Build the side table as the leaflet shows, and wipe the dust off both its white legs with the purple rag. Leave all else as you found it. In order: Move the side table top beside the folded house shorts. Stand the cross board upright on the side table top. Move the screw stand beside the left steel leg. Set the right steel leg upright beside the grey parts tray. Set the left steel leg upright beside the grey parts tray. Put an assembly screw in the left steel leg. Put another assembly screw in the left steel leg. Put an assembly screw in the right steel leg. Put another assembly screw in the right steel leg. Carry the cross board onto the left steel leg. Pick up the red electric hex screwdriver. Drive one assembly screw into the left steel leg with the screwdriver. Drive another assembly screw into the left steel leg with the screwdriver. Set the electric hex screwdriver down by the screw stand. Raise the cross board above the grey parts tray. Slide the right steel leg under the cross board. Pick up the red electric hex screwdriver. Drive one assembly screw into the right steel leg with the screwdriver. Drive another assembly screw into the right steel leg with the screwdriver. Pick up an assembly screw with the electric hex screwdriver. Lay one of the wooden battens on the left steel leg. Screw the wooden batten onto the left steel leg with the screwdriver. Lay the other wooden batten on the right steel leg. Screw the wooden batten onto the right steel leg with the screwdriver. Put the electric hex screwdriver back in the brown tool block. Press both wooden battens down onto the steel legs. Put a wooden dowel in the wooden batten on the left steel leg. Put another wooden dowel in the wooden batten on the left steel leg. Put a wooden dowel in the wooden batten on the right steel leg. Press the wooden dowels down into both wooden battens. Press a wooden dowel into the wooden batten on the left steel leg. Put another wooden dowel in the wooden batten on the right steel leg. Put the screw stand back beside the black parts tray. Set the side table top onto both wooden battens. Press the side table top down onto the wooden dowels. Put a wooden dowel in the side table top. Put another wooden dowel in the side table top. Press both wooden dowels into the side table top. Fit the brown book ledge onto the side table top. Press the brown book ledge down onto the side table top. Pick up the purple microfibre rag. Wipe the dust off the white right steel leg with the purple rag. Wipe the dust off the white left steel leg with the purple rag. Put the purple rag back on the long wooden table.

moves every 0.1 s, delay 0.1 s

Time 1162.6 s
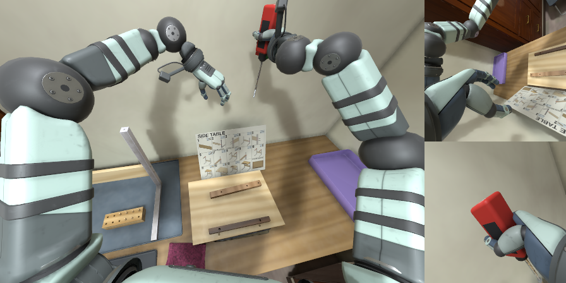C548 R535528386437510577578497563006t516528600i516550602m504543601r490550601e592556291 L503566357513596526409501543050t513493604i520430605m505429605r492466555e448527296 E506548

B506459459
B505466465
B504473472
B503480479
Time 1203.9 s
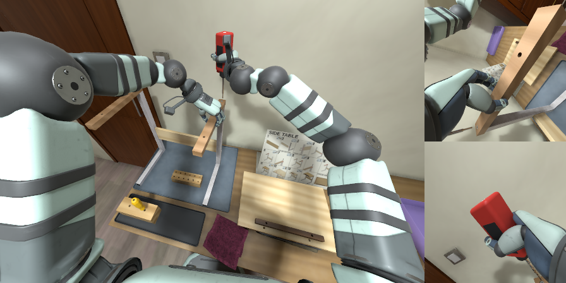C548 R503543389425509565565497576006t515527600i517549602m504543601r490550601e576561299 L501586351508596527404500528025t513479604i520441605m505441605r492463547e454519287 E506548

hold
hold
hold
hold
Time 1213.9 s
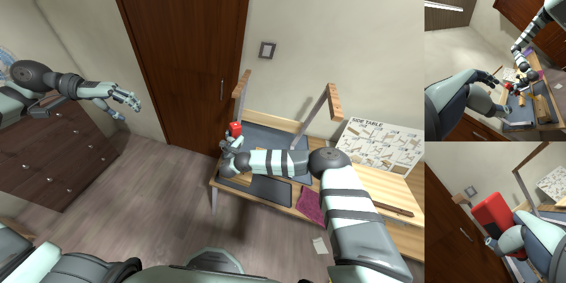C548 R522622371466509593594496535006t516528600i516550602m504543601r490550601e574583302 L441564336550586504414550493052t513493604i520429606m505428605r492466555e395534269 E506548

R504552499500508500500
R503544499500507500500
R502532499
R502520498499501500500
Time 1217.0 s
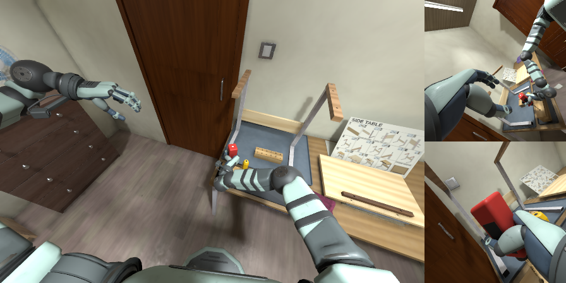C547 R524652372476507597597495525006t517528600i516550602m504543601r490550601e558601301 L441564336550586505414550493052t513493604i520429606m505428605r492466555e396534270 E506548

hold
Rt502535481i501478490m500497499
hold
hold
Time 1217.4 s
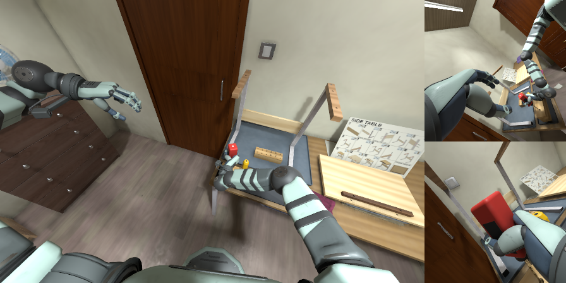C547 R524652373476508597597495524006t517528600i516550602m504543601r490550601e558601301 L441564337550586504414550493052t513493604i520429606m505428605r492466555e396535271 E506548

R501506497
hold
hold
hold
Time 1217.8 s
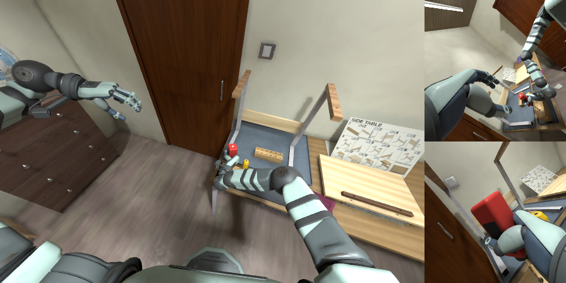C547 R524652373476508597597495524006t517528600i517550602m503543601r490550601e558601301 L441564337550586505414550493052t513493604i520429606m505428605r492466555e396535271 E506548

hold
hold
hold
hold
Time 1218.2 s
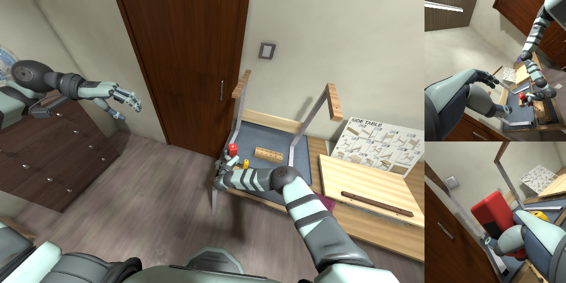C547 R524652373476508597597495524006t517528600i517550602m503543601r490550601e558601301 L441564337550586505414550493052t513493604i520429606m505428605r492466555e396535271 E506548

hold
hold
hold
hold
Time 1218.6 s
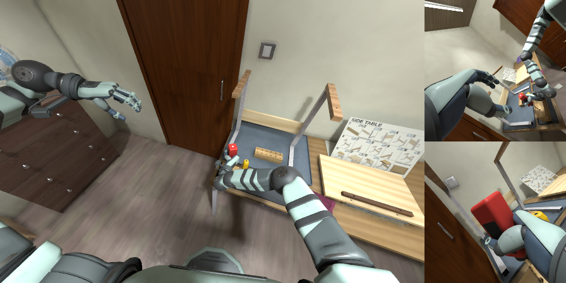C547 R524652373476508597597495524006t517528600i517550602m503543601r490550601e558601301 L441564337550586505414550493052t513493604i520429606m505428605r492466555e396535271 E506548

hold
Rt501534481m501496498r500496499
hold
hold
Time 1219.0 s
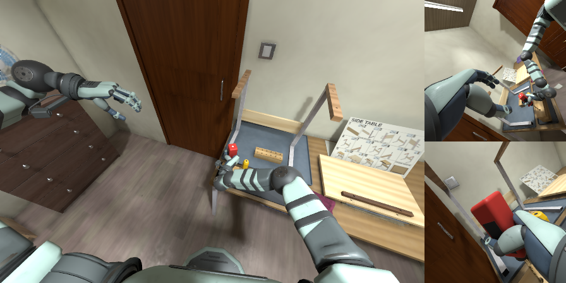C547 R524652373476508597597495524006t517528600i517550602m504543601r490550601e558601301 L441564337550586505414550493052t513493604i520429606m505428605r492466555e396535271 E506548

Rm500497499
hold
hold
hold
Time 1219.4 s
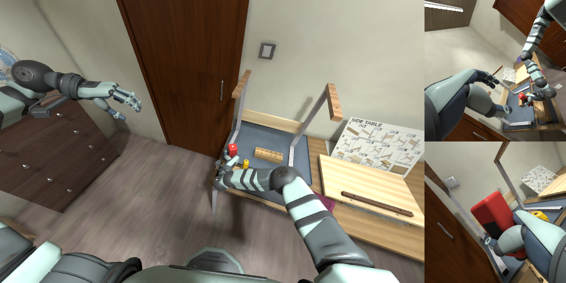C547 R524652373476508597597495524006t517528600i517550602m504543602r490550601e558601301 L441564337550586505414550493052t513493604i520429606m505428605r492466555e396535271 E506548

hold
R502505498
R502503498
R502500498
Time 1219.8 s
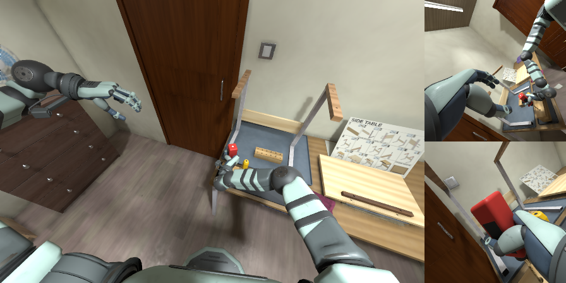C547 R524652373476508597597495525006t517528600i517550602m504543602r490550601e559601301 L441564337550586505414550493052t513493604i520429606m505428605r492466555e396535271 E506548

R502498497
R503499496
R503501496
R502504497
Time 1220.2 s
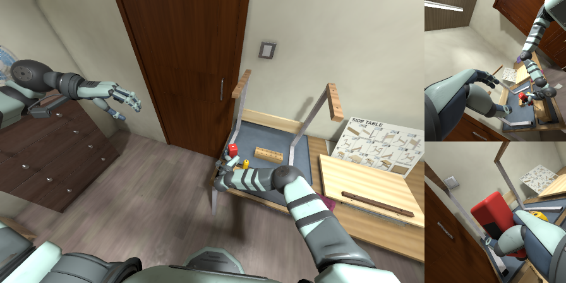C548 R524652371476508597597495525006t516528600i517550602m504543602r489550602e559600300 L441564336550586504414550493052t513493604i520429606m505428605r492466555e395534269 E506548

R501506498
R501508498
hold
hold
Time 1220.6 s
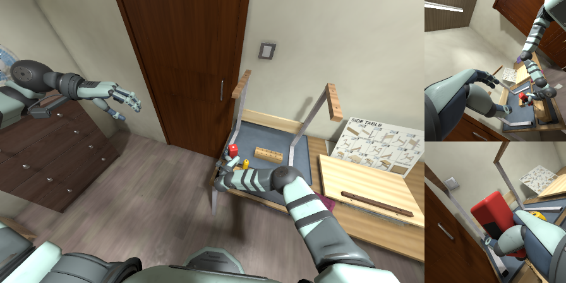C547 R525652372476507597597495524006t516528600i517550602m504543602r490550602e559601301 L441564336550586505414550493052t513493604i520429606m505428605r492466555e396534271 E506548

hold
R501508498t502534481i500479491m500495497r501494498
hold
hold
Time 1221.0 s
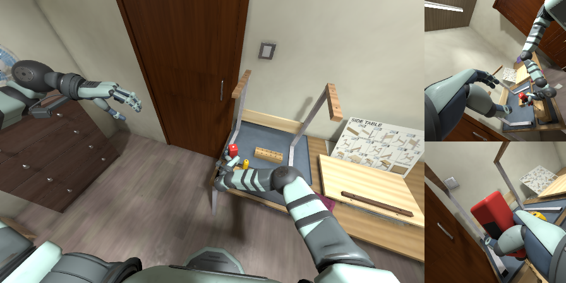C547 R525652372476507597597495524006t517528600i517550602m504543601r490550602e559601301 L441564337550586505414550493052t513493604i520429606m505428605r492466555e396535271 E506548

hold
hold
hold
hold
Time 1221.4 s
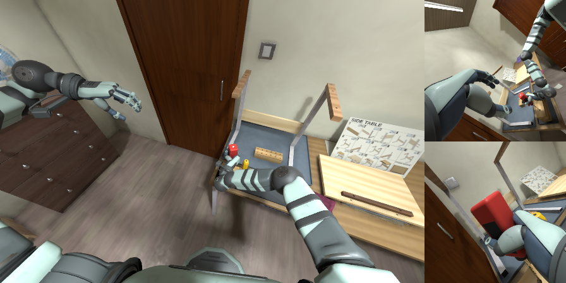C547 R525652372476508597597495524006t517528600i517550602m504543601r490550601e559601301 L441564337550586505414550493052t513493604i520429606m505428605r492466555e396535271 E506548

hold
hold
hold
hold
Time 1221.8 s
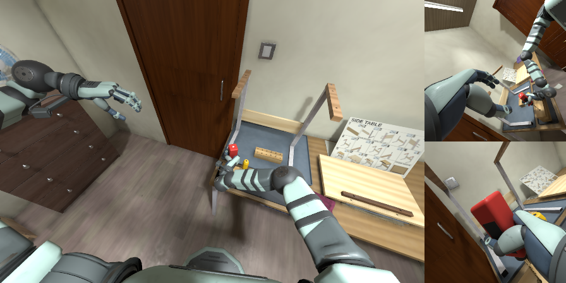C547 R525652372476508597597494524006t517528600i517550602m504543601r490550601e559601301 L441564337550586505414550493052t513493604i520429606m505428605r492466555e396535271 E506548

hold
hold
hold
hold
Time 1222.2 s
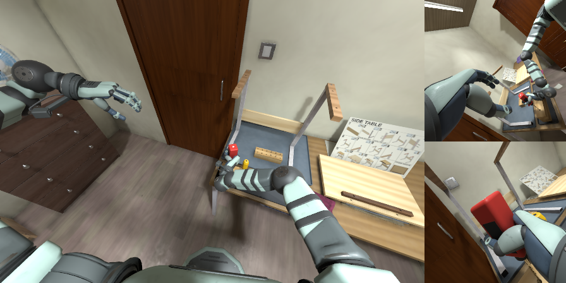C547 R525652372476508597597494524006t517528600i517550602m504543601r490550601e559601301 L441564337550586505414550493052t513493604i520429606m505428605r492466555e396535271 E506548

hold
hold
hold
hold
